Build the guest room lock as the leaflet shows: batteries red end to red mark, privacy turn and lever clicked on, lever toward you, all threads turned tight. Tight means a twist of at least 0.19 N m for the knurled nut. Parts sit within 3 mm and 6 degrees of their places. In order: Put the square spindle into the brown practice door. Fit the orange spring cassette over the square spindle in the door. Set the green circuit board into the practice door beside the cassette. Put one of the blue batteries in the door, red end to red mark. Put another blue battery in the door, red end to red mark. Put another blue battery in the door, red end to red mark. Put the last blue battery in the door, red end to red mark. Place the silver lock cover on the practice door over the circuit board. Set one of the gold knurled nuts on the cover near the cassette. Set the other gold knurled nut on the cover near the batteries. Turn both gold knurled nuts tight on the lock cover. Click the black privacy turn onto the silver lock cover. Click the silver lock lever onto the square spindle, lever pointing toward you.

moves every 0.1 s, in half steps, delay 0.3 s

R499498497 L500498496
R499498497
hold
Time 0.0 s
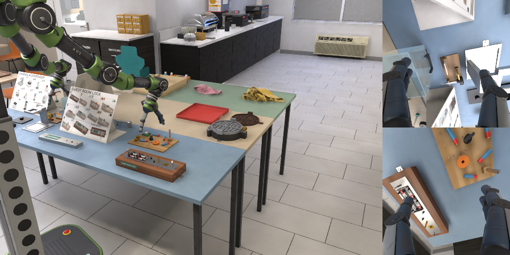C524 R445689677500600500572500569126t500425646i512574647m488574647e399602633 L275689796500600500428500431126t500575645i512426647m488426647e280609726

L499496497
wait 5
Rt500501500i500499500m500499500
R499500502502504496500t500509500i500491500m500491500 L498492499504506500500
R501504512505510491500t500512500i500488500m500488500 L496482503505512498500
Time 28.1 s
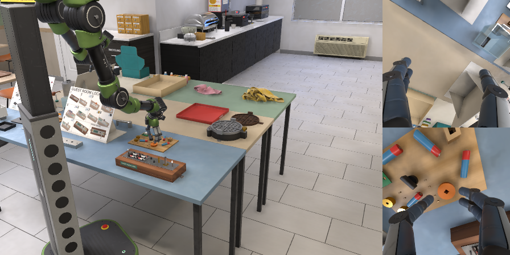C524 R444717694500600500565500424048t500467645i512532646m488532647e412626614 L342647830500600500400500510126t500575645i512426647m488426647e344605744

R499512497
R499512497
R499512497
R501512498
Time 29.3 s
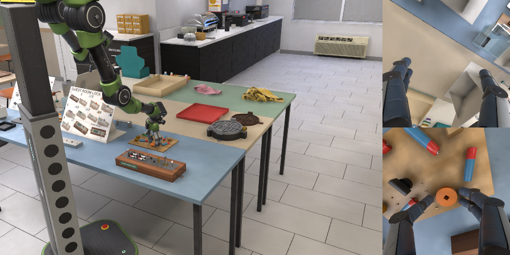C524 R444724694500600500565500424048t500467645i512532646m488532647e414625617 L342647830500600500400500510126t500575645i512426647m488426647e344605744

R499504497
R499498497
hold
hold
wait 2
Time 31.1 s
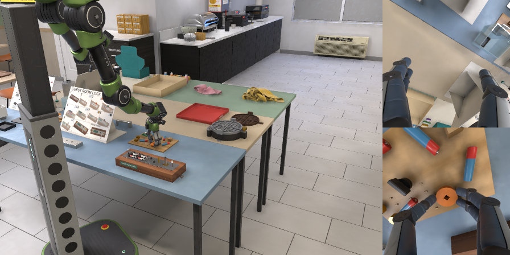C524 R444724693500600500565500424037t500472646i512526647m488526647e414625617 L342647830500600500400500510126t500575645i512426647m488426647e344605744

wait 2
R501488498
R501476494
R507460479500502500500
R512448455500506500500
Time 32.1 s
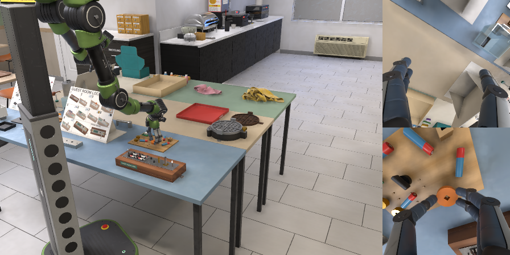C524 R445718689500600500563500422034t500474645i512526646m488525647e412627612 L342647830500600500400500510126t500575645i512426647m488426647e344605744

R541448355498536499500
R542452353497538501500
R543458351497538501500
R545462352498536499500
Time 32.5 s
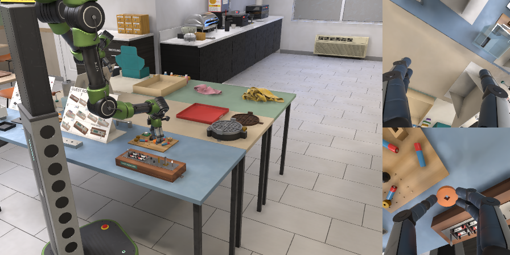C524 R452707669500600501550501414034t500474645i512526646m488525647e402630596 L342647830500600500400500510126t500575645i512426647m488426647e344605744

R545468352498534499500
R542476357498530499500
R537488373498522499500
R530500394498516499500
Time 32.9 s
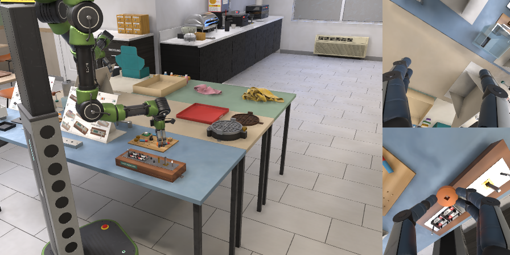C524 R458701647499600501532501405034t500474645i512526646m488525647e391630587 L342647830500600500400500510126t500575645i512426647m488426647e344605744

R522508428
R513512457
R507510479
R503508490
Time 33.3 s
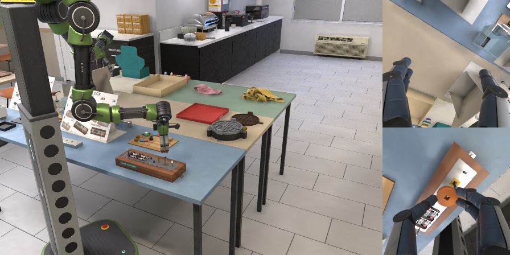C524 R465698624500600501517501402034t500474645i512526646m488525647e385629589 L342647830500600500400500510126t500575645i512426647m488426647e344604744

R501504494
hold
hold
hold
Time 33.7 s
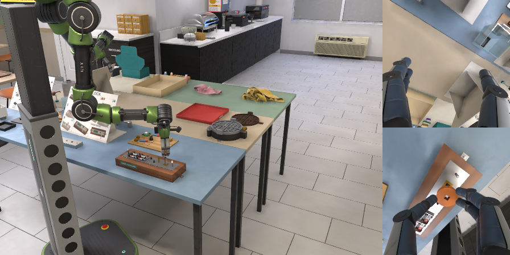C524 R466700620500600500517500401034t500474645i512526646m488525647e385629590 L342647830500600500400500510126t500575645i512426647m488426647e344604744

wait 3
R499502497
R499506497497502501500
R500510496
R500512496
R499512497
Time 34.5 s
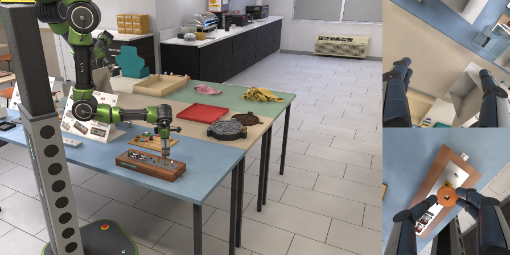C524 R466700620500600500517500401034t500474645i512526646m488525647e385629590 L342647830500600500400500510126t500575645i512426647m488426647e344605744

R499512497
R499512497
R499510497
R499510497
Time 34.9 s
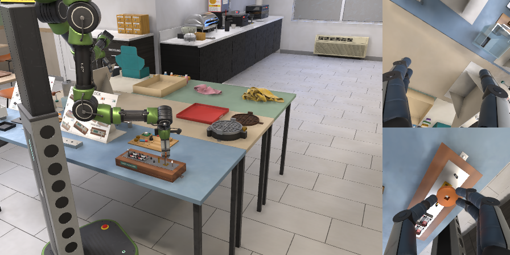C524 R466702620499600499516499401034t500474645i512526646m488525647e386629590 L342647830500600500400500510126t500575645i512426647m488426647e344605744

R499508497
R499508497
R499508497
R499510497
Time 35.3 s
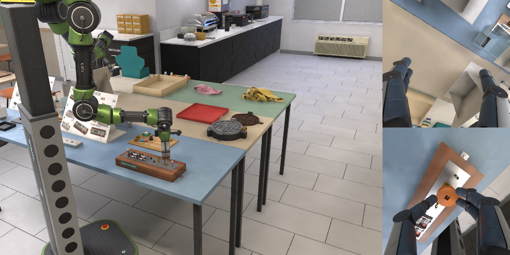C524 R466704620500600499516499401034t500474645i512526646m488525647e386629590 L342647830500600500400500510126t500575645i512426647m488426647e344605744

R499510497
R499512497
R499512497
R499514497
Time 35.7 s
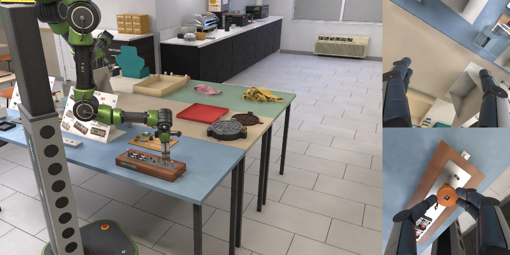C524 R466705620499600499516499401034t500474645i512526646m488525647e387629590 L342647830500600500400500510126t500575645i512426647m488426647e344605744

R501514498
R501514498
R499512497
R499512497
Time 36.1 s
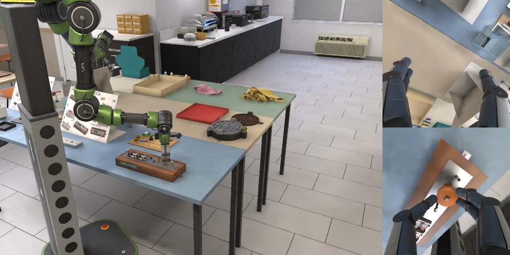C524 R466708620499600499516499401034t500474645i512526646m488525647e387629590 L342647830500600500400500510126t500575645i512426647m488426647e344605744

R499512497
R501514498
R499514497
R499514497
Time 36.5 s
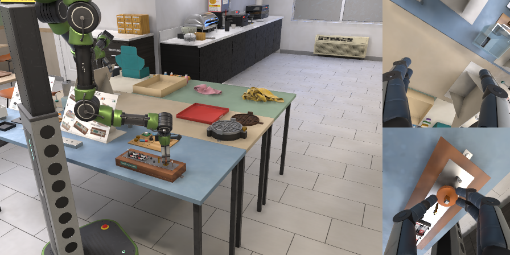C524 R466710620499600499516499401034t500474645i512526646m488525647e388629590 L342647830500600500400500510126t500575645i512426647m488426647e344605744

R499512497
R499512497
R499510497
R499508497
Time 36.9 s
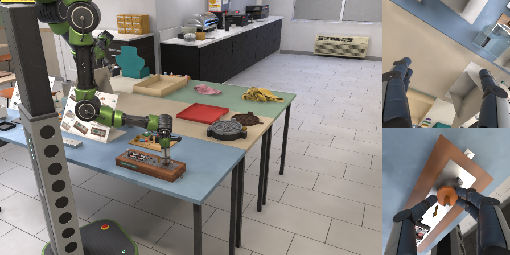C524 R466713620499600499516499401034t500474645i512526646m488525647e388629590 L342647830500600500400500510126t500575645i512426647m488426647e344605744

R501506498
hold
hold
hold
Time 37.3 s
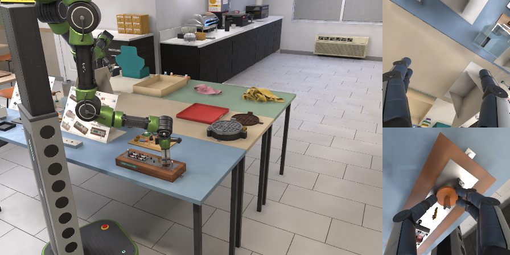C524 R466714620500600499516499401034t500474645i512526646m488525647e389629590 L342647830500600500400500510126t500575645i512426647m488426647e344604744

R499504497
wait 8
R499500497
hold
hold
hold
R499500497
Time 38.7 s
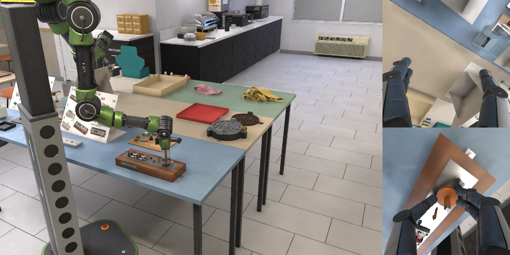C524 R466714620500600499516499401034t500474645i512526646m488525647e389630590 L342647830500600500400500510126t500575645i512426647m488426647e344604744

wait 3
Rt500506499i500493498m500493498 L510498494500494500500t500495500i500505500m500505500
R499498497t500502500i500498500m500498500 L522496489503488499500t500488500i500512500m500512500
R499492497t500499500i500501500m500501500 L545496478512480499500t500488500i500512500m500512500
R499482497t500498500i500503500m500503500 L565498466525472495500t500489500i500511500m500511500
R501462498t500497500i500504500m500504500 L588500451547462484500t500489500i500511500m500511500
R504444493t500496500i500504500m500504500 L599502439565454470500t500489500i500511500m500511500
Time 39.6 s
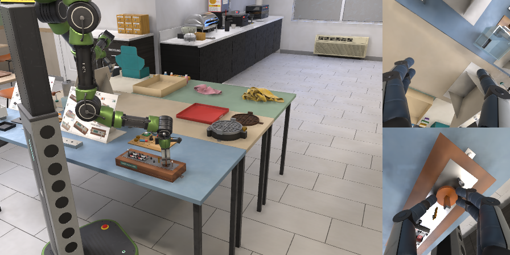C524 R466714620500600499516499401035t500473645i512526647m488525647e389630590 L345647829500600501400500506116t500568646i512434647m488434647e345604744

R515434467500504500500m500504500 L597504433567442453500t500489500i500511500m500511500
R528434438500508500500t500497500 L585504436562430437500t500489500i500511500m500511500
R542440405500514500500 L570504444545422426500t500489500i500511500m500511500
R556446383500518500500 L559506452529418418500t500489500i500511500m500511500
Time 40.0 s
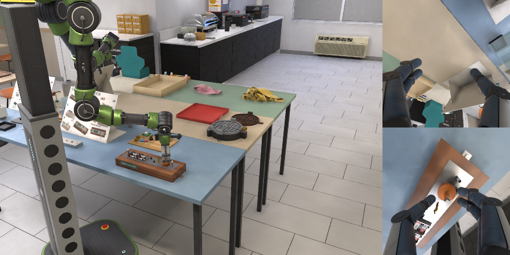C524 R467709620500600499516499401042t500471645i512530647m488529647e387629590 L358647824505597524401509488094t500556646i512445647m488445647e348613732

R563450368500524500500 L551506459512414416500t500489500i500512500m500512500
R567454361500526500500 L547506461498412418500t500488500i500512500m500512500
R567456357498530499500 L543504464483410419500t500488500i500512500m500512500
R567460357498532499500 L541504465471412422500t500488500i500512500m500512500
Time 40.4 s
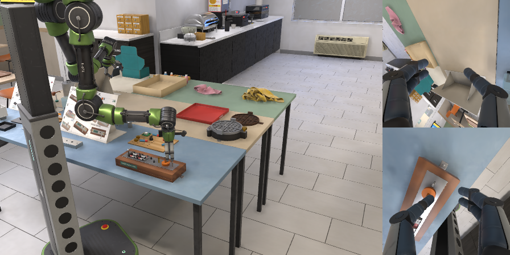C524 R474697603500600499507499400046t500468645i512531647m488531647e389630592 L373648814522576561432557454065t500542646i512459647m488459647e344623713

R568462355498534499500 L539504464459412427500t500488500i500513500m500513500
R568462355500536500500 L541504465449414433500t500491497i500507498m500507498
R568464355499536502500 L544506462437414443500t500497500i500503500m500503500
R567466357499536502500 L551506459425418453500t500493498i500506499m500506499
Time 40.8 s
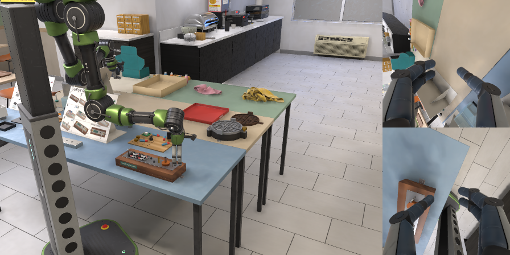C524 R486690580500600500490500401046t500468645i512531647m488531647e401630590 L380649808522571567495569428038t500528646i512473647m488473647e342626707

R567468357498534499500 L558510449415420468500t500484494i500513496m500513496
R567470357498534499500 L568512438412422484500t500497499i500503499m500503499
R567472357498532499500 L578518423415422503500t500504502i500498501m500498501
R568474355498530499500 L583524408424422517500
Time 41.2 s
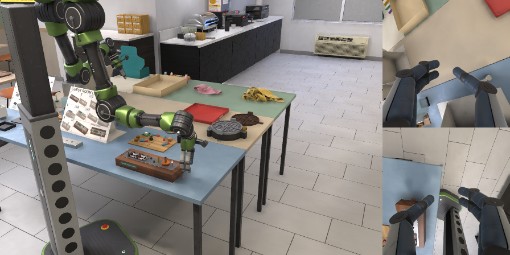C524 R498684555499600500469500405046t500468645i512531647m488531647e416628582 L389650801518586547553532421022t500520645i512480646m488480646e342625710

R566478359498528499500 L586532394448412514500
R564484362498524499500 L584538381472408506500
R553492379499518497500 L579546374490426502500
R543498399499512497500 L571552370498456499500
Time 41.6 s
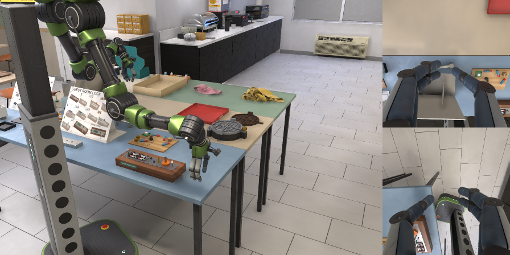C524 R510680531499600500452500412046t500468645i512531647m488531647e430621568 L402654787503600507585501447021t500520645i512482646m488482646e349621717

R529504431499508497500 L563564373
R517508462498504499500 L557574376501494498500
R506508485 L548584381
L543594382
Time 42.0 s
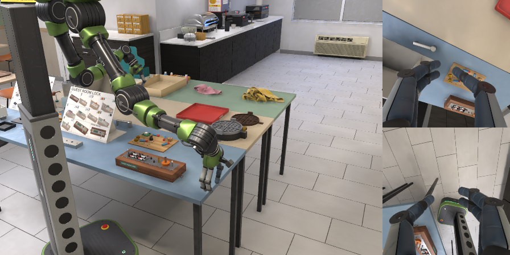C524 R519679511500600501443501418046t500468645i512531647m488531647e443608552 L416662765499600500599501484022t500521646i512481647m488481647e348626703

R498498499 L532604390
L525614398
L517624414
L511628431
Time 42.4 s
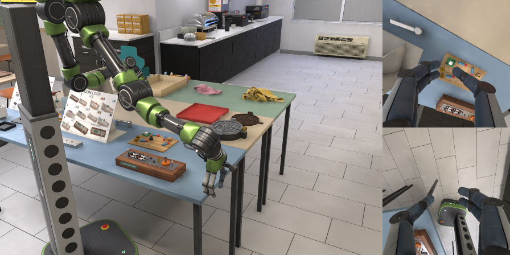C524 R521681507500600500442500419046t500468645i512531647m488531647e448603548 L425677744499600500599501485022t500521646i512481647m488481647e344629691

L505618455
L500602473
L499572488
L498546495
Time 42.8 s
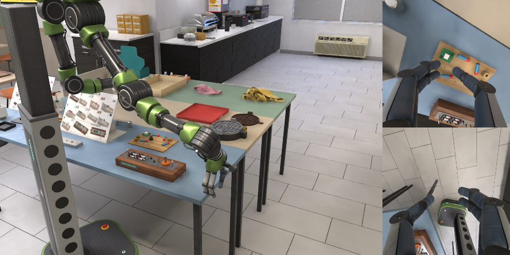C524 R521681507500600500442500419046t500468645i512531647m488531647e448602548 L428698730499600500599501485022t500521646i512481647m488481647e340629686

L498522499
L497510501
L497504501
hold
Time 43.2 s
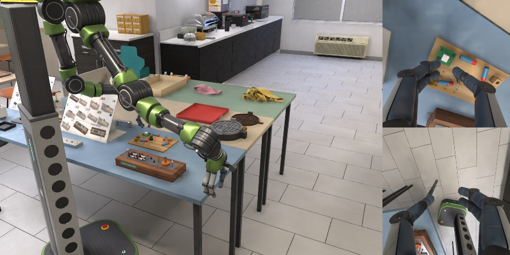C524 R521681507500600500442500419046t500468645i512531647m488531647e448603548 L429710728499600500599501485022t500521646i512481647m488481647e341629686

hold
hold
hold
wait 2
R494496503 L496500503
